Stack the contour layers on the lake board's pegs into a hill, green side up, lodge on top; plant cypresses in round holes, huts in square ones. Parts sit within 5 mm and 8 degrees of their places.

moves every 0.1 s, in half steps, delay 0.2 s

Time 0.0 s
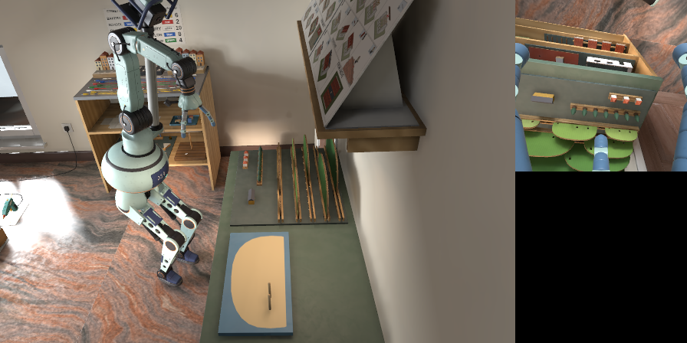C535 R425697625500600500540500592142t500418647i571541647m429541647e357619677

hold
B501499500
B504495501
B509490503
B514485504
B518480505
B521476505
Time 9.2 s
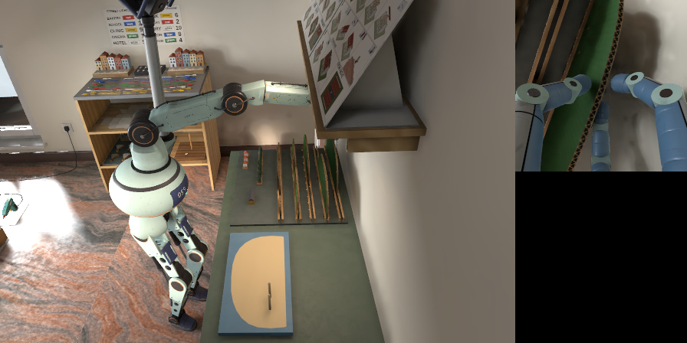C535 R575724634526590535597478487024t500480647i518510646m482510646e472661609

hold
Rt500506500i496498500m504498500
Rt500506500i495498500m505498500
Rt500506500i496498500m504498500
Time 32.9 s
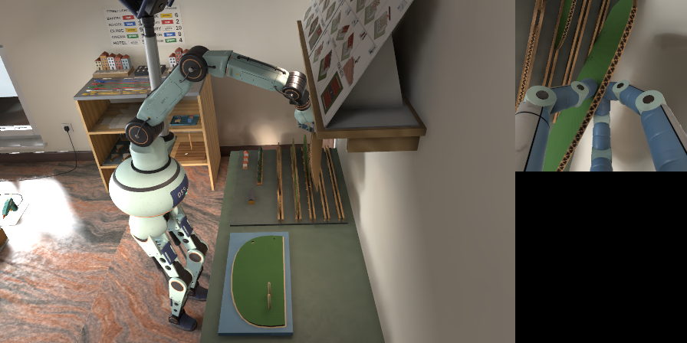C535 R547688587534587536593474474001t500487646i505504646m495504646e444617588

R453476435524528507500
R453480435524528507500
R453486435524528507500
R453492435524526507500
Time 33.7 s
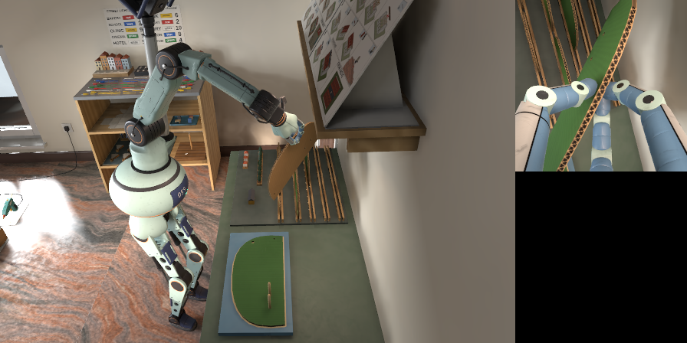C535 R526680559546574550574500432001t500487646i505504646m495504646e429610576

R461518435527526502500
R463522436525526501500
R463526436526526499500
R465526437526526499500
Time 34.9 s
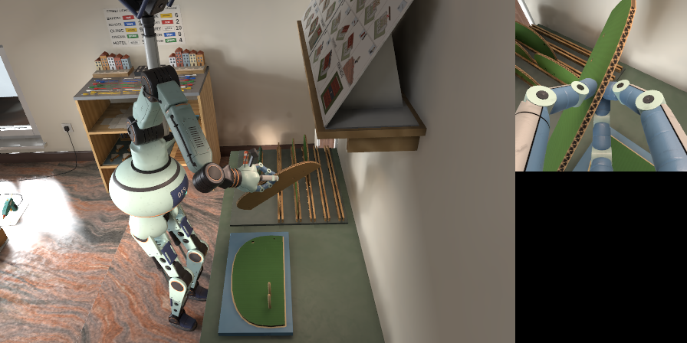C535 R502696517579540547526548416001t500487646i505504646m495504645e419618550

R468534444526528495500
R467536446524528495500
R465536445524526495500
R466536443526528495500
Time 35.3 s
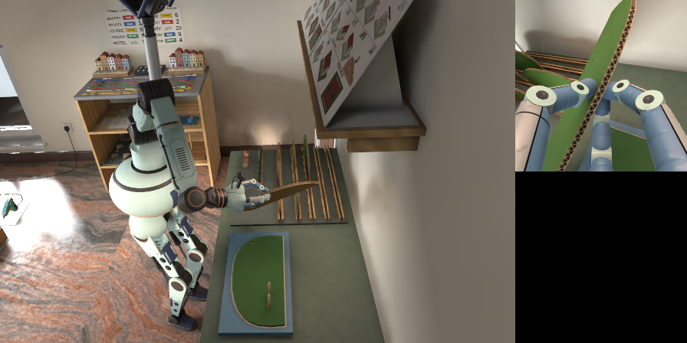C535 R495703504589528537512563423001t500487646i505504646m495504645e416625541

R469536447526528495500
R469538447526528495500
R468536448524526495500
R469536449524526495500
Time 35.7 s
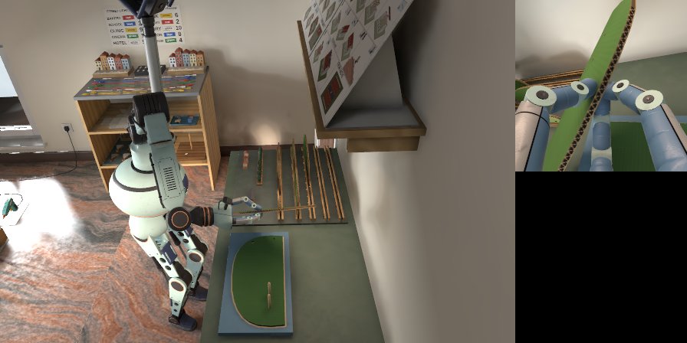C535 R488711492596519522500577436001t500487646i505504646m495504645e413632533

R469536449525528494500
R470538452525528494500
R471538455525528494500
R471538455525528494500
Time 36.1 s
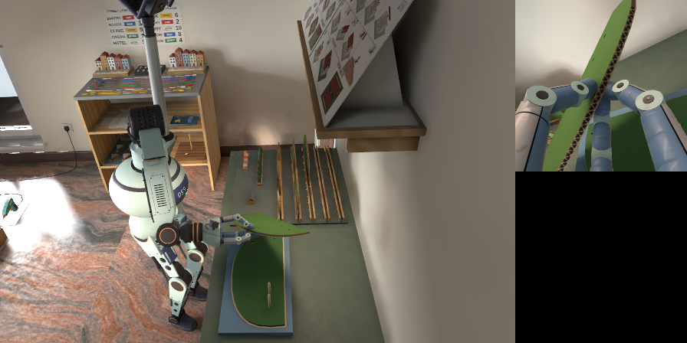C535 R481719480599511505492588453001t500487646i505504646m495504645e409640527

R473540456525528494500
R475540460526528495500
R477540463526528495500
R480540467524528495500
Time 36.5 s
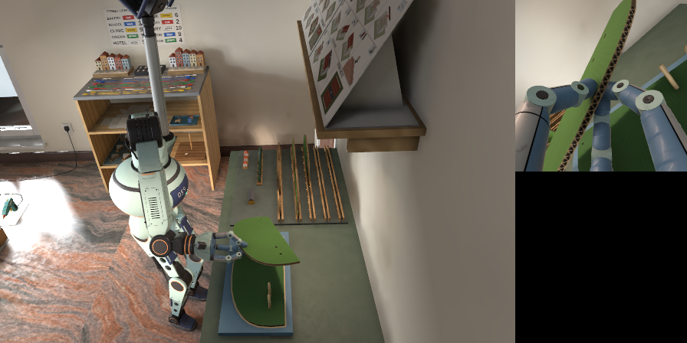C535 R475727469599507486489596473001t500487646i505504646m495504645e407647522

R483540474524526495500
R487538478522524494500
R490526485516518496500
R495518492511512497500
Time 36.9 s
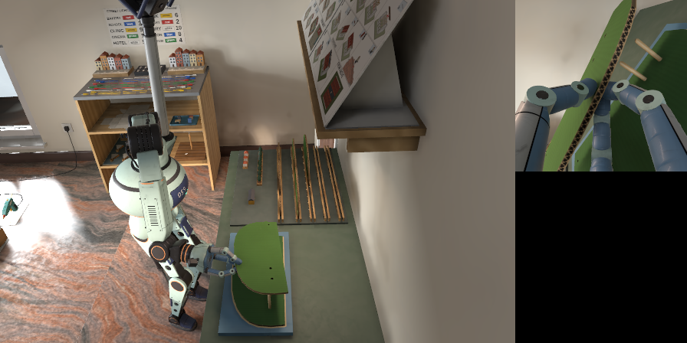C535 R470736462594508468490599494001t500487646i505504646m495504645e407652520

R498508496505506499500
hold
hold
R500500500
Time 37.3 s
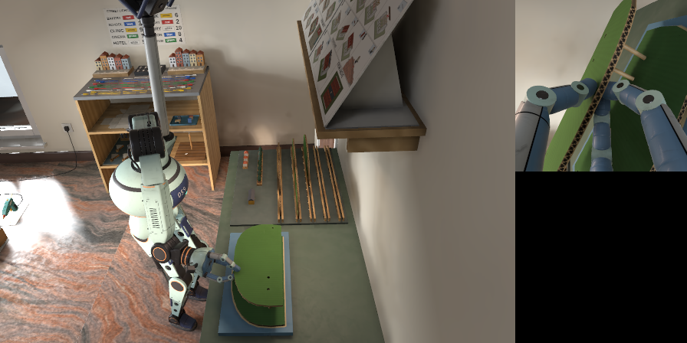C535 R469740460592508462491600502001t500487646i505504646m495504645e408655519

hold
R502506501499500497500
R503512499499500495500
R501518498500500493500
R501518498500500493500
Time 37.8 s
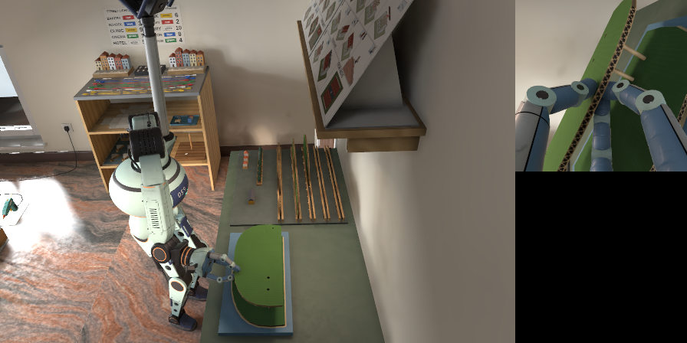C535 R469740460592508462492600501001t500487646i505504646m495504645e408655519

R501514498
R501510498499500497500
R500506500
R500506500
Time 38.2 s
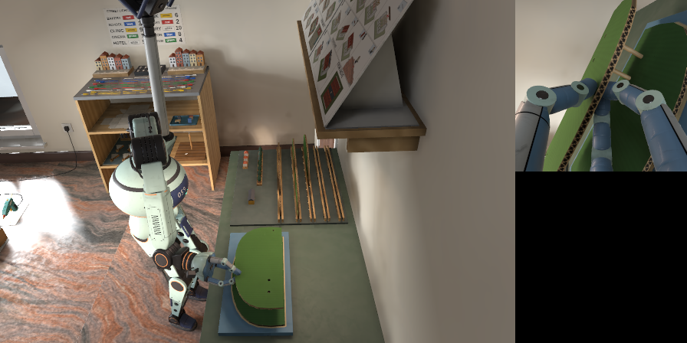C535 R470744460592504462496600501001t500487646i505504646m495504645e408661518

R500506500
R499506502
R500504500
R501504498
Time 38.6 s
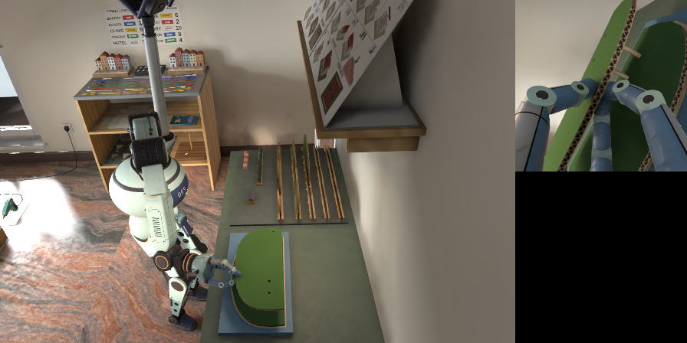C535 R470745460592503462497600501001t500487646i505504646m495504645e408663517

R500504500
R497504501
R499506502
R500506500
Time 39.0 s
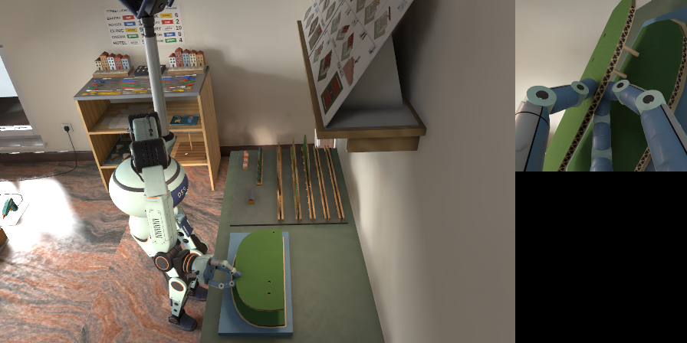C535 R470746460592503462497600500001t500487646i505504646m495504645e408664517

R501506498
R501508498
R500510500
R499508502
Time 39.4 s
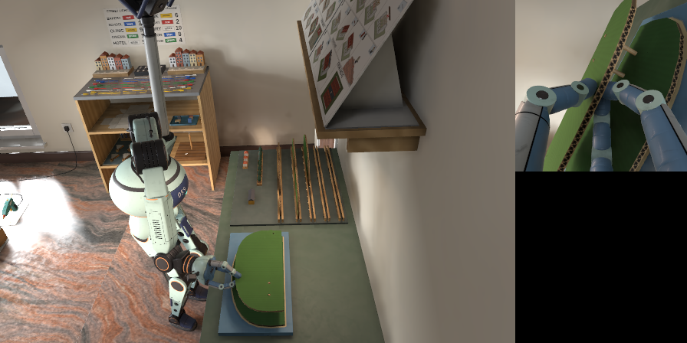C535 R470747460592503462497600500001t500487646i505504646m495504645e408665517

R500508500
R501508498
R502508501
R500508500
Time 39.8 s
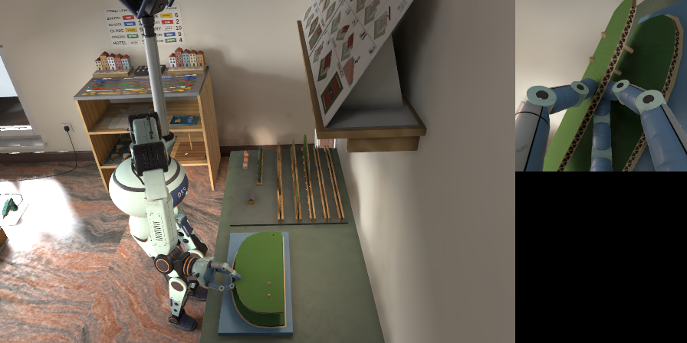C535 R470749460592503462497600500001t500487646i505504646m495504645e409667516

R500506500
hold
hold
R500500500502500501500
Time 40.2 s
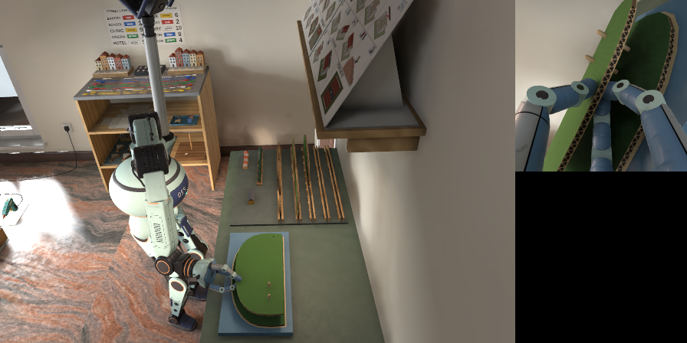C535 R470751460592503462497600500001t500487646i505504646m495504645e409668516

R500500500501498503500t500520489i477486481m523486481
R500498500501496503500t500507497i491495495m509495495
R498496499501496505500t500499500i501500500m499500500
R498496499502496508500t500497500i502502500m497502500
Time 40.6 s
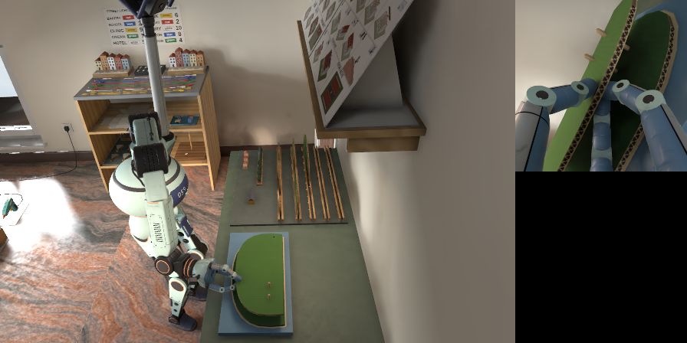C535 R470751460593504463496600501001t500487646i505504646m495504646e408667516

R494498499502496508500t500496499i504502499m496502499
R484498500503492511500t500483499i516509500m484509500
R474496501504490516500t500471499i527515501m470516500
R468488500506486522500t500473500i528516501m470516501
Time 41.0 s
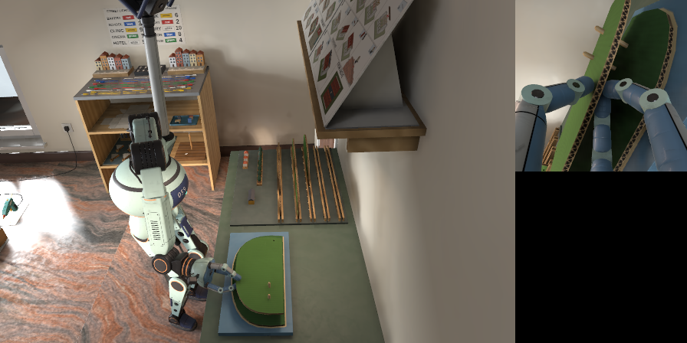C535 R469750460593510466490599502010t500482646i508506646m491506645e407665516

R469480501506484525500t500486500m480510500
R478468498507482527500
R489458498509482528500
R503452495507484527500
